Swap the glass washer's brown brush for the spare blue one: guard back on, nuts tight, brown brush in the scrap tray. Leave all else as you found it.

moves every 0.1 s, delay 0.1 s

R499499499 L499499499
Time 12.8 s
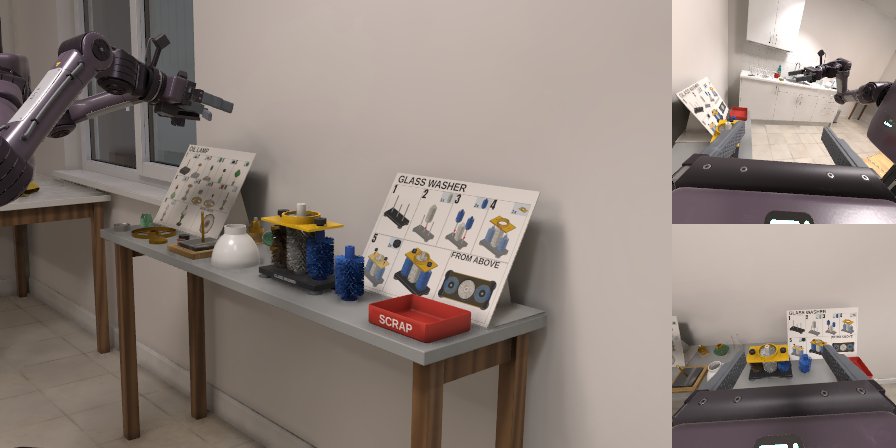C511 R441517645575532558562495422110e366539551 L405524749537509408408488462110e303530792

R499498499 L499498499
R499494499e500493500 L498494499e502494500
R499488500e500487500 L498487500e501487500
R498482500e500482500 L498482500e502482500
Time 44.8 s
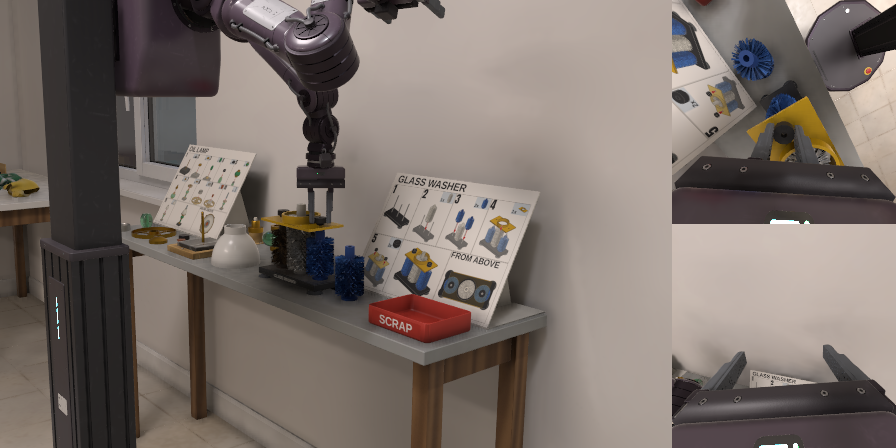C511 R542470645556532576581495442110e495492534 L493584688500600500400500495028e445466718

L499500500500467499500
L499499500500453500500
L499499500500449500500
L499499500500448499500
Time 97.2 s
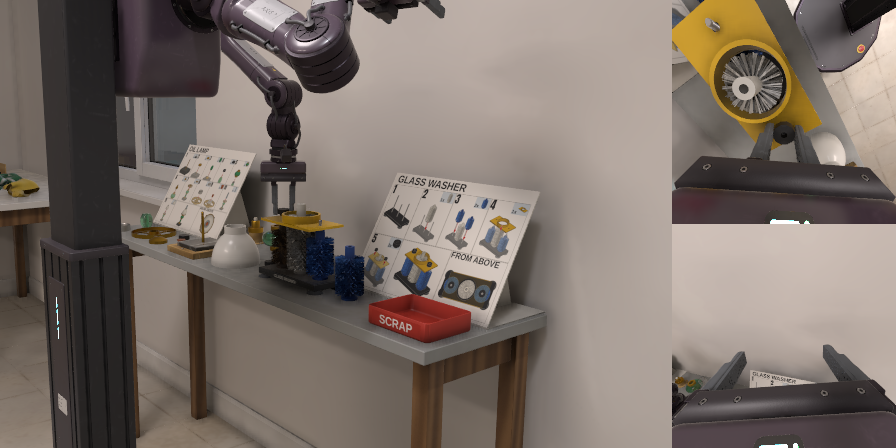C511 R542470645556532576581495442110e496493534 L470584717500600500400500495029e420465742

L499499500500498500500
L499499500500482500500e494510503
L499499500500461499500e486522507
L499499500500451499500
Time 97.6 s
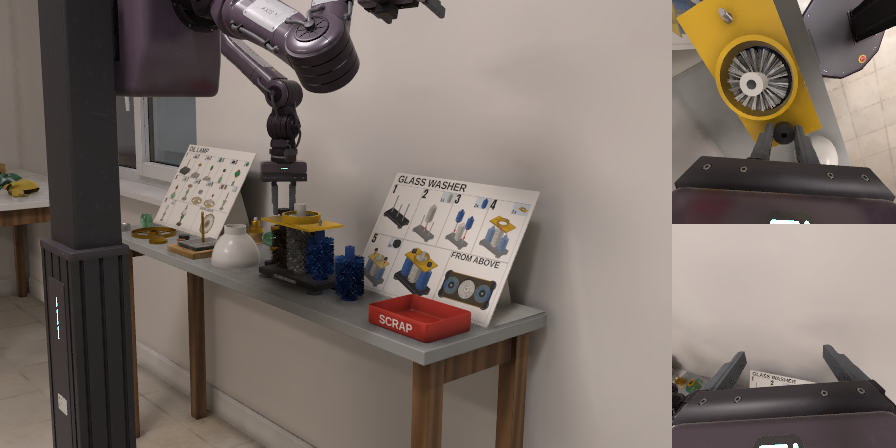C511 R542470645556532576581495442110e495493534 L470584717500600500406500466029e417470743

L499499500500449500500
L499499500500448500500
L499499500500448499500
L499499500500448499500
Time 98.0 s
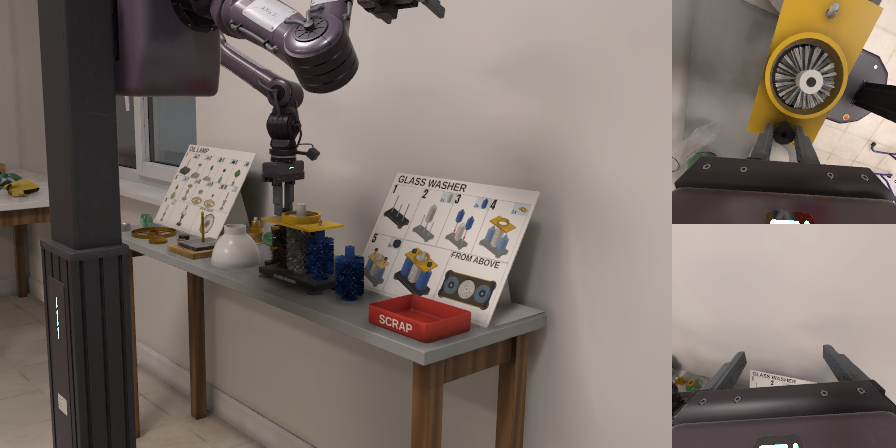C511 R542470645556532576581495442110e495493534 L470584717500600500459500409029e412476744

L499499500500449500500
L499499500500449500500
L499499500500448500500e497507500
L499499500501448500500
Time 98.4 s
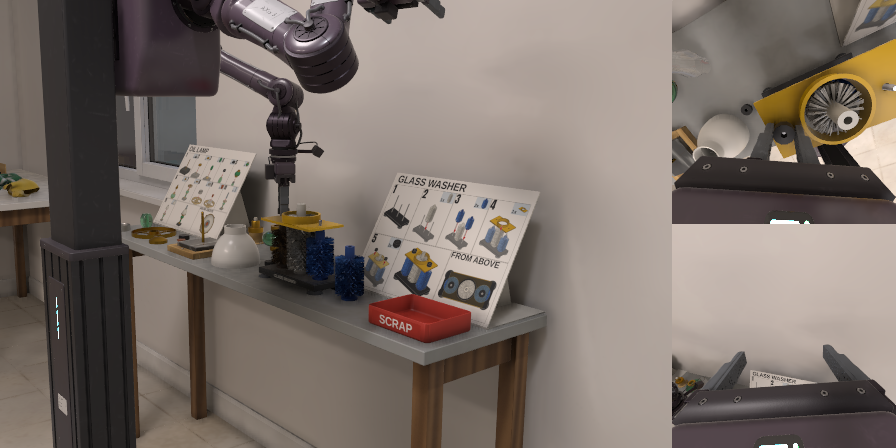C511 R542470645556532576581495442110e495493534 L470584717500600499537500407028e410481745

L499499500501449500500
L499499500500449500500e497508499
L499499501500449500500
L499499501501448500500
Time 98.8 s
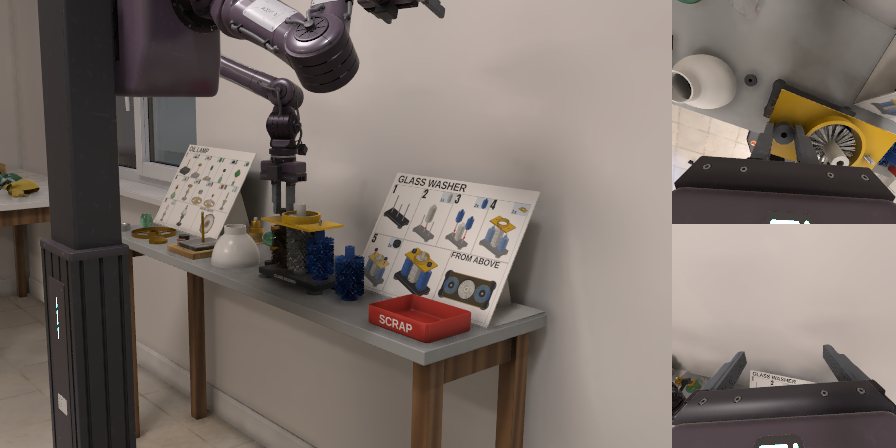C511 R542470645556532576581495442110e496493534 L470584717500600500592500461028e408485744

L499499501500448500500
L499499501500448500500
L499499500500448500500
L498499501500448500500e499504499
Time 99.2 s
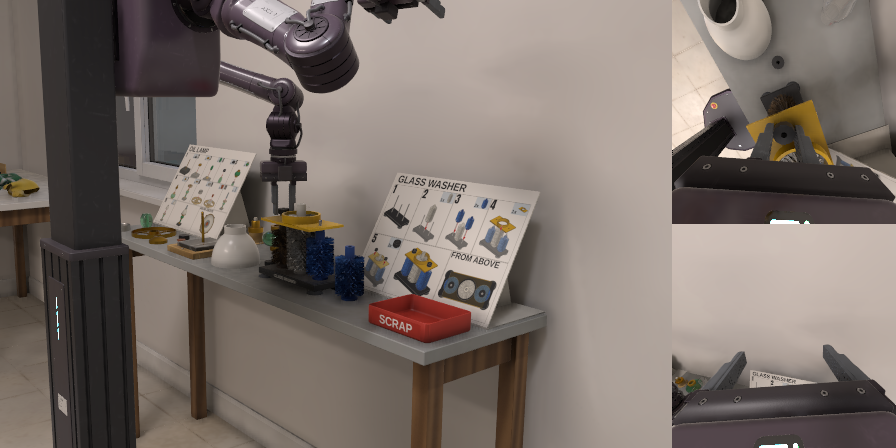C511 R542470645556532576581495442110e496493534 L470584717500600500592500540028e405491743

L498499500500449500500e504495500
L498499500500449500500
L498499500500450500500e502501499
L498499500500466500500
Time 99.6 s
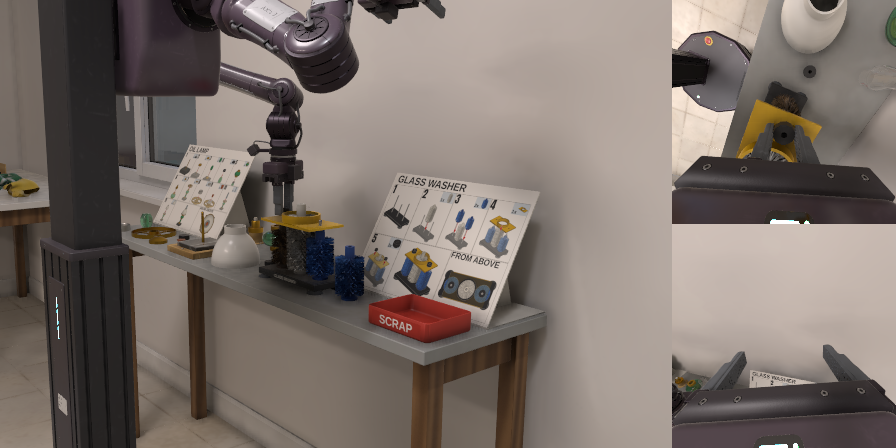C511 R542470645556532576581495442110e495493534 L470584717500600500536500593028e405490744

L498499500500487500500
hold
hold
hold
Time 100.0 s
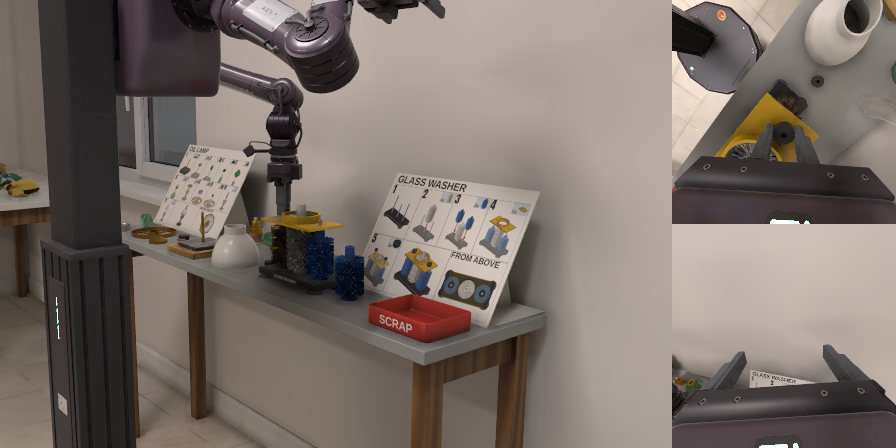C511 R542470645556532576581495442110e495493534 L470584717500600500525500597028e405490744

hold
L498498500
hold
hold
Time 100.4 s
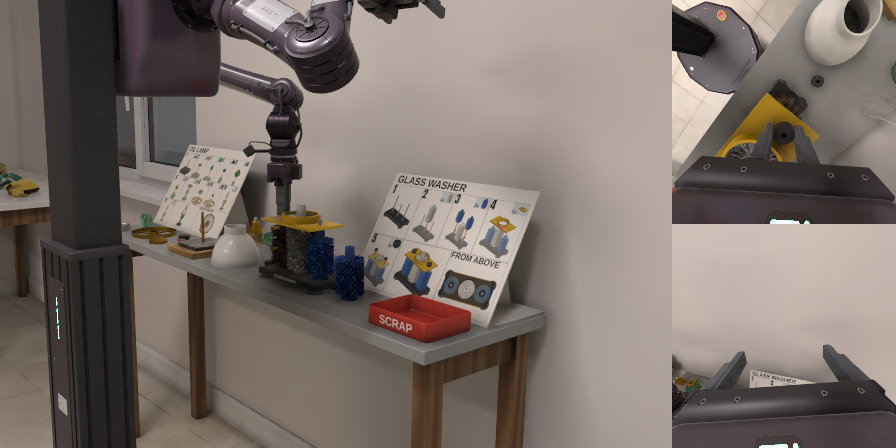C511 R542470645556532576581495442110e495493534 L470584717500600500526500597028e405490744

L498498500500500500510
hold
hold
hold
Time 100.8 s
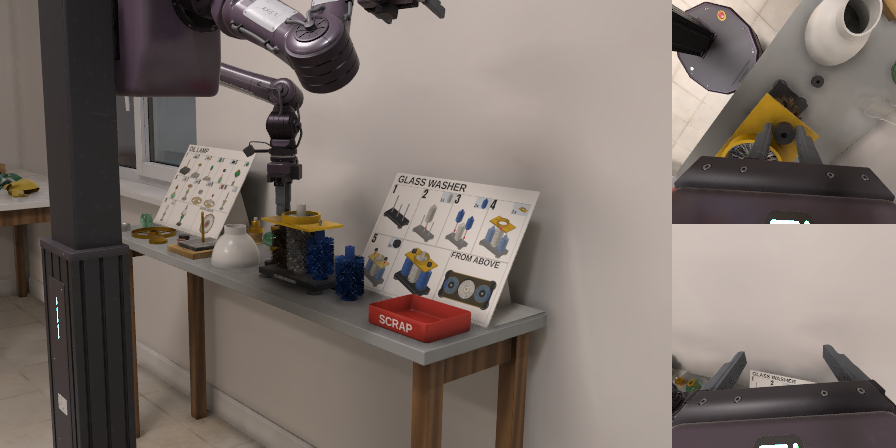C511 R542470645556532576581495442110e495493534 L470584717500600500525500597038e405490744

L499499500500501500500
L499494501500507500500e505490502
L499488501500515500500e506482504
L499490500500529500500e506483503
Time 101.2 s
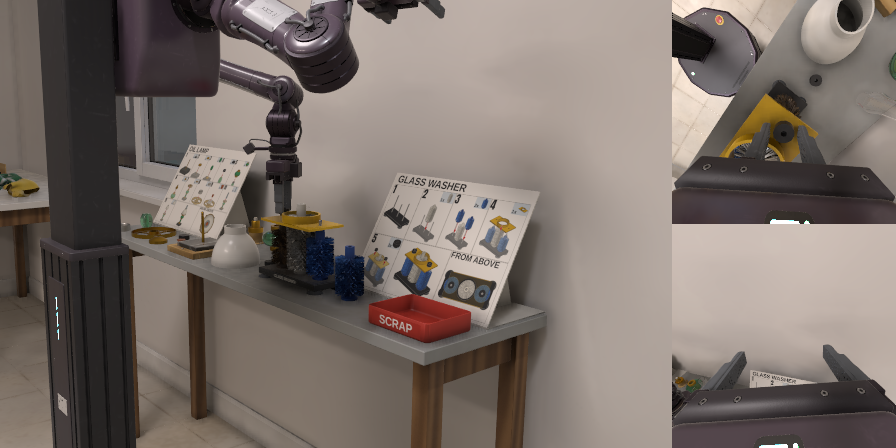C511 R542470645556532576581495442110e496493534 L470581717500600500537500593038e406486745

L498496499500544500500e506488501
L499499500500551500500e507489500
L499499500500553500500
L499499500500553500500
